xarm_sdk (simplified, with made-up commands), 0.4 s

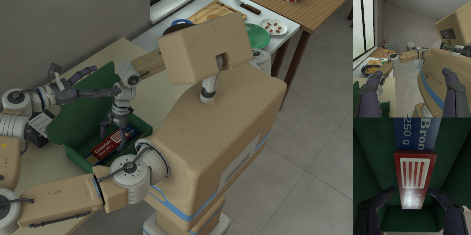R 400 15 41, -2 37 -93, -100 -1 2, 72, tips 0 -45 146, 0 44 147. L 284 123 529, -29 -95 -7, -93 27 23, 126, tips 0 75 146, 0 -74 147. Base. Camera -350 653 1310, 38 -54 -75, -76 -64 7
right.set_servo_cartesian([400.0, 14.9, 41.2, 179.0, 21.5, -90.1])
right.set_gripper_position(487)
right.move_thumb(0.0, -44.7, 146.2)
right.move_index(0.0, 44.1, 146.8)
left.set_servo_cartesian([283.7, 122.6, 529.1, 106.3, -76.0, -32.8])
left.set_gripper_position(850)
left.move_thumb(0.0, 74.6, 146.0)
left.move_index(0.0, -74.1, 146.5)
base.move(0.0, 0.0, 0.0)

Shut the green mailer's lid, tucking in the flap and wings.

right.set_servo_cartesian([397.9, 10.1, 97.9, 176.5, 21.3, -95.4])
right.set_gripper_position(553)
right.move_thumb(0.0, -49.7, 146.1)
right.move_index(0.0, 49.1, 146.8)
left.set_servo_cartesian([299.9, 147.8, 516.6, 100.6, -51.8, -23.8])
left.set_gripper_position(683)
left.move_thumb(0.0, 58.9, 146.4)
left.move_index(0.0, -56.7, 147.0)
